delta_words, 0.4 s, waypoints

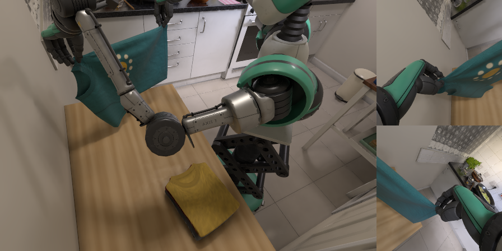R -63 344 811, -5 100 1, -86 -5 51, 0, tips 15 46 121, 20 58 125, 4 57 124, -12 54 122, -28 56 109. L -293 343 513, -5 100 3, 79 6 -61, 0, tips 19 -46 122, 25 -59 127, 4 -53 125, -13 -48 122, -27 -50 109. Base. Camera 1485, 8 76 64, 99 -11 0

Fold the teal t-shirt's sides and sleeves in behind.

R left 16 up 6 away 26 tipaway 1 ccw 4 tipleft 1t504523488i499483493m501494498r500500500l500500500 L right 10 up 5 away 9 tipaway 1 ccw 5 tipleft 1t501476487i495523490m501507496r500500500l500500500 B500500500
